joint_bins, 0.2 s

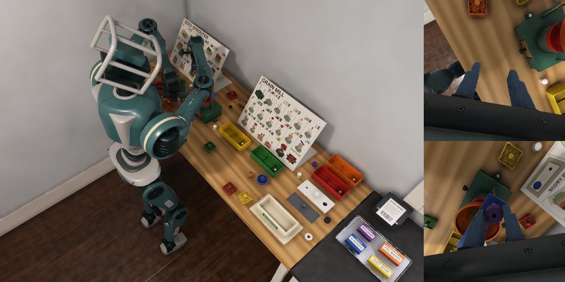R joints 90 -23 -87 39 -93 92 -73, 485 167 228, 1 0 -100, 71 71 0, 27. L joints 102 26 -107 135 -97 91 160, 306 116 198, 19 24 -95, 78 -62 0, 43. Torso joints 492. Base. Camera -276 -902 1371, 38 48 -79, 78 -63 0

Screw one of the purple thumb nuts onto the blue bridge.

127 128 127 129 128 127 129 3 128 128 128 129 128 128 128 100 128 128 128 128
